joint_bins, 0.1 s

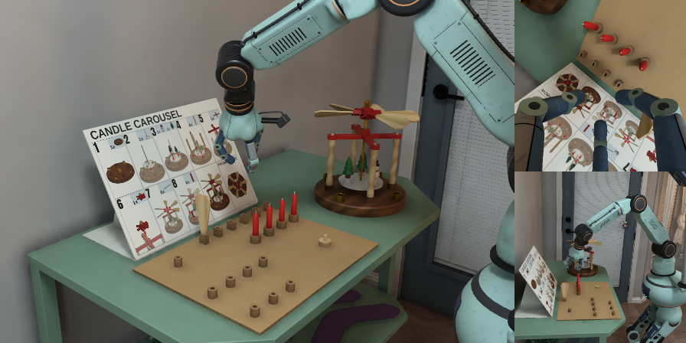R joints -17 29 87 -34 56 -56, 568 62 1016, 21 -38 -90, 1 92 -39, 44, tips 0 -30 147, 25 15 146, -26 15 146. Torso joints 277. Base. Camera -200 1002 1436, 58 -74 -35, -79 -62 2

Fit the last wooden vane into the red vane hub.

126 125 140 130 100 138 78 128 128 128 128 128 128 128 128 128 128 128 128 128
